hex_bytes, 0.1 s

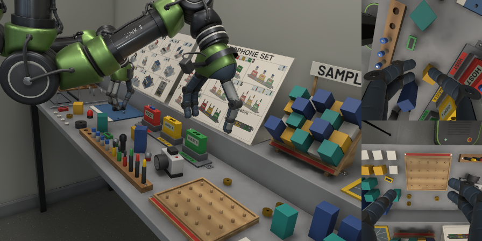R 78 228 624, 0 100 0, -68 0 73, 83, tips 0 -50 145, 12 50 147, -12 50 147. L -187 372 1089, -3 100 -4, 58 5 81, 20, tips 0 19 145, 12 -18 147, -12 -18 147. Base. Camera 501, 3 36 93, 100 -8 0

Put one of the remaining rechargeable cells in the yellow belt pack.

80080080080080080056F80080080080080080080080080083F6FD8527EB7F2854D71800800800800800800800800800800800800
